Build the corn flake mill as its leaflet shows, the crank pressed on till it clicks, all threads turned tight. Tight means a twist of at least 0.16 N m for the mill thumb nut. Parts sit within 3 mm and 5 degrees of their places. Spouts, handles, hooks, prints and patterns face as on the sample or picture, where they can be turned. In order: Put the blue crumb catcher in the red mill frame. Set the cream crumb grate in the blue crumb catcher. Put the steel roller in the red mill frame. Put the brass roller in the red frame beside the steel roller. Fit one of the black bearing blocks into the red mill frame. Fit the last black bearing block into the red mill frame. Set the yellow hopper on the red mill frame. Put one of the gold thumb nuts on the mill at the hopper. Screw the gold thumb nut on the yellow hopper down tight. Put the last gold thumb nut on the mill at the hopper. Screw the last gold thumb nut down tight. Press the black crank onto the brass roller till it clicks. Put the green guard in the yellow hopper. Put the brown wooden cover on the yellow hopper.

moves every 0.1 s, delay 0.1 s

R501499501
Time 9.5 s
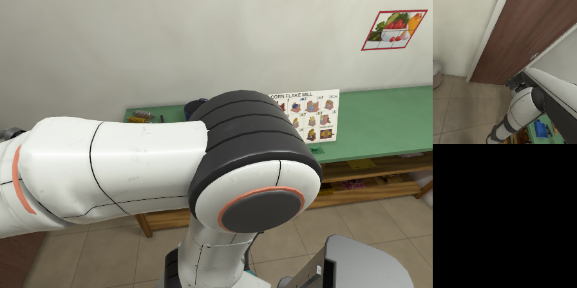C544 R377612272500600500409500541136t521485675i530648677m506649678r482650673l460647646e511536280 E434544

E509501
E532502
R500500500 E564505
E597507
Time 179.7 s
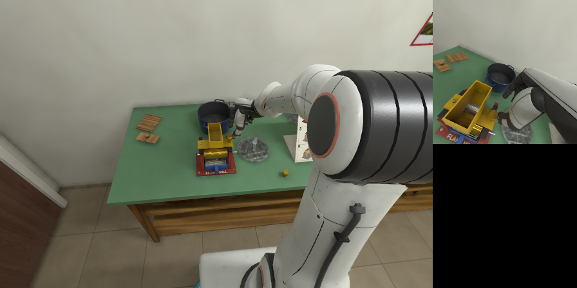C548 R520651404473596498490499599022t516537676i522600678m509562605r486557594l470555585e542536285 E495548

R499501491
R498500492t508494501
R497500493t509494501
R496500494t510497501
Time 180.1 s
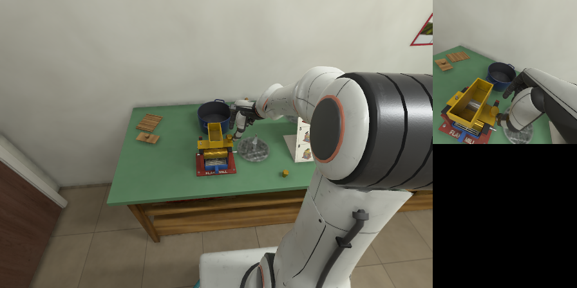C548 R521651402473596498490499599029t518531676i522600678m509562605r486557594l470555585e542535284 E495548

R495500494t509500501
R495500495t507504500
R495500496t505506500
R494500497t503507499
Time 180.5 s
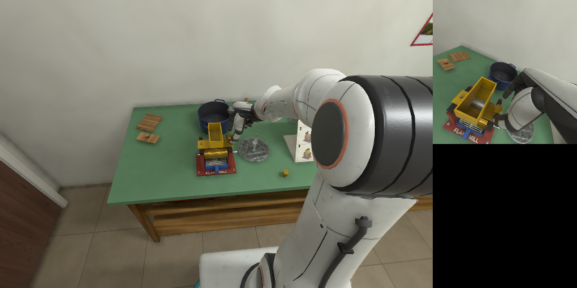C548 R519651399473596498490499599033t525527677i522600678m509562605r486557594l470555585e542535282 E495548

R493499498t501508499
R494499500t500508499
R496499502t499507499
R494499501t498507499
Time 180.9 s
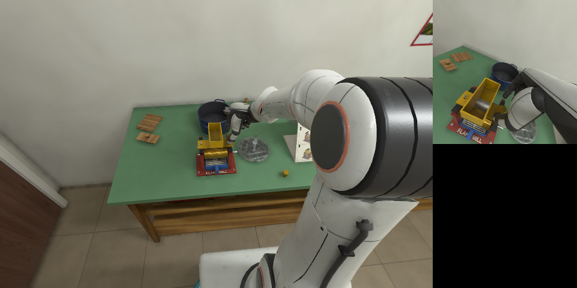C548 R516651399473596498490500600030t526530677i522600678m509562605r486557594l470555585e541535281 E495548

R494498497t497508499
R504498490t497508499
R518499488t498506499
R529500504t497503499
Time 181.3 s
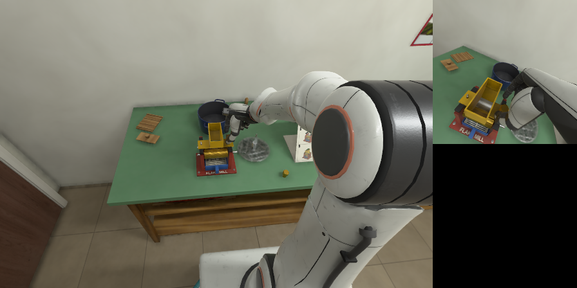C548 R517651396473596498490499600023t523537676i522600678m509562605r486557594l470555585e541534279 E495548

R529499524t499497500
R510500531t500495501
R490500525t500495501
R483500506
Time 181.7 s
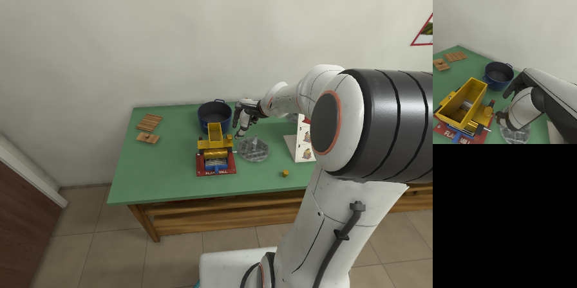C548 R523651405472596497490500599025t522534676i522600678m509562605r486557594l470555585e543536286 E495548

R488499490
R496498488
R501499493t504496501
R501500493t506494501
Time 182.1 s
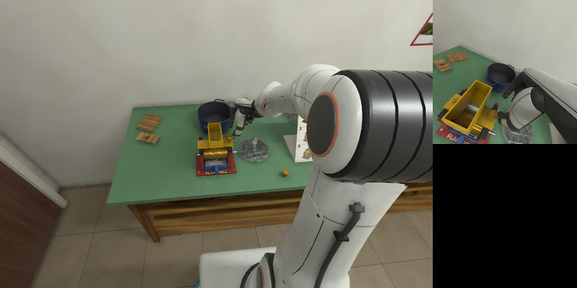C548 R520651404473596498490499599023t517537676i522600678m509562605r486557594l470555585e542536286 E495548

R498500491t507494501
R497500491t507494501
R497500493t509495501
R496500494
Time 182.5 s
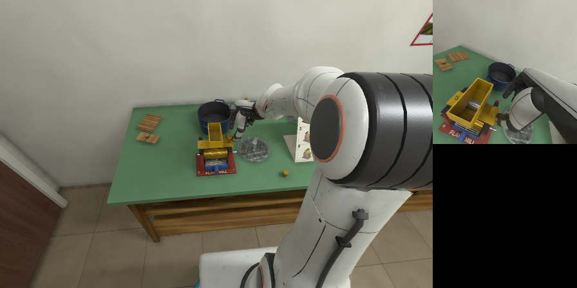C548 R521651402473596498490499599029t518530677i522600678m509562605r486557594l470555585e542535284 E495548

R495500494t508501500
R494499494t507504500
R494499495t506505500
R493499497t504507499
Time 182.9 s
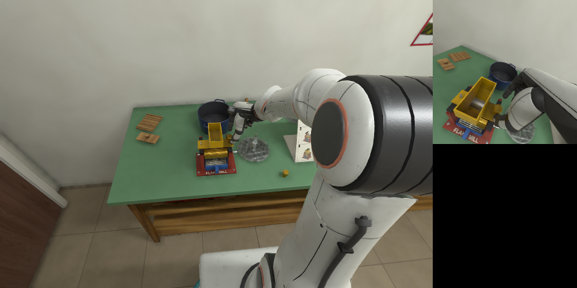C548 R519651399473596498490499599032t525527677i522600678m509562605r486557594l470555585e542535282 E495548

R492499498t502507499
R494499500t501508499
R496498502t499508499
R494498500t498508499
